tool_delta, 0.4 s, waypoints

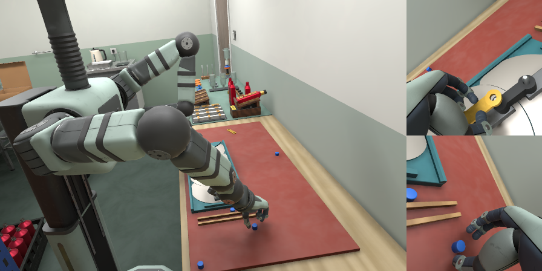R 95 593 613, 0 100 0, 81 0 59, 35, tips 13 16 104, 20 63 105, 5 63 105, -8 33 55. L -23 562 875, -1 97 -25, -99 -4 -13, 7, tips 15 -24 91, 16 -51 92, 5 -38 54, -8 -35 49. Base. Camera 1434, -4 43 90, 99 10 0

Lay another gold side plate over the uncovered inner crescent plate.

R499500500500500500499t500501500i500500500m500500500r500500499 L501500502500500500493t500496498i500504498m500500500r500500500 B500500500
